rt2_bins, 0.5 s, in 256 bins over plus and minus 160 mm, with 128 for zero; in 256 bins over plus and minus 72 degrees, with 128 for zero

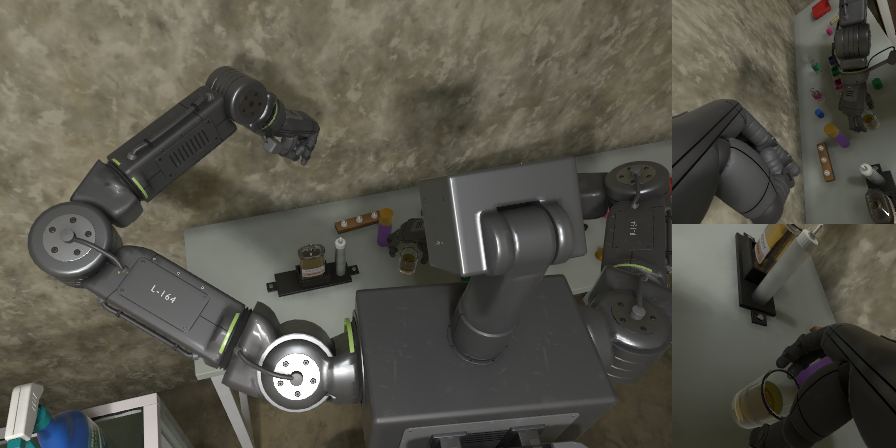R 465 -36 933, 0 0 -100, 46 89 0, 56, tips 12 5 105, 20 73 106, 5 73 105, -9 34 51, -18 34 46. L 459 186 1255, 0 0 -100, -54 84 0, 0, tips 17 -37 67, 14 -40 105, 5 -37 63, -8 -34 56, -18 -33 50. Base. Camera -214 187 1902, 63 -6 -78, -9 -100 0

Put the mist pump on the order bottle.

0 127 122 165 128 128 131 76 128 128 128 127 128 128 128 128 128 128 128 129 128 128 128 128 128 128 128 128 128 255 128 128 128 128 128 128 128 128 128 128 128 128 128 128 128 128 128 128
